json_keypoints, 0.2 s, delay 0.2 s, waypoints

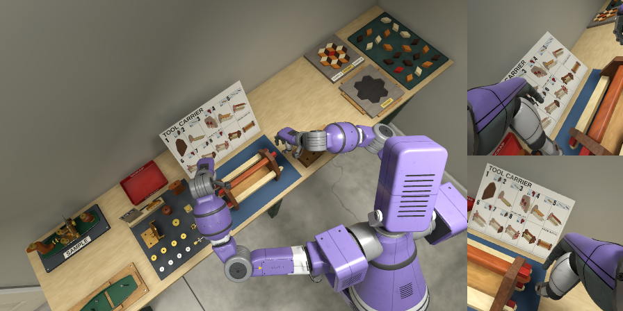R 529 158 187, -3 22 -97, 98 21 2, 15, tips 15 26 124, 15 68 125, 6 43 73, -10 41 66. L 514 465 243, 0 0 -100, -97 26 0, 60, tips 15 4 124, 15 -98 125, 6 -43 74, -10 -40 66. Base. Camera 119 443 1349, 36 -7 -93, -37 -92 -8
{"right": {"points": [532.3, 131.6, 303.6, 511.6, 154.9, 186.4, 545.7, 162.1, 187.0], "thumb": [14.7, 25.8, 124.0], "index": [15.3, 68.1, 125.1], "middle": [6.2, 43.1, 72.5], "ring": [-10.0, 40.5, 65.8]}, "left": {"points": [514.3, 464.9, 363.2, 475.8, 474.8, 243.2, 552.6, 454.3, 243.2], "thumb": [15.2, 3.7, 124.2], "index": [15.3, -98.1, 125.3], "middle": [6.1, -43.5, 74.3], "ring": [-9.9, -40.1, 66.4]}, "base": [0.0, 0.0, 0.000]}

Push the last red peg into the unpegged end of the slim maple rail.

{"right": {"points": [553.4, 20.5, 263.8, 526.4, 57.1, 151.4, 560.0, 66.0, 151.6], "thumb": [14.8, 25.7, 124.0], "index": [14.9, 68.2, 125.0], "middle": [6.1, 43.1, 73.5], "ring": [-10.0, 40.7, 65.9]}, "left": {"points": [513.8, 464.5, 363.3, 476.0, 474.3, 243.1, 552.7, 453.6, 243.6], "thumb": [15.6, 3.7, 124.0], "middle": [6.1, -43.5, 74.4], "ring": [-9.9, -40.1, 66.5]}, "base": [0.1, -0.1, 0.000]}
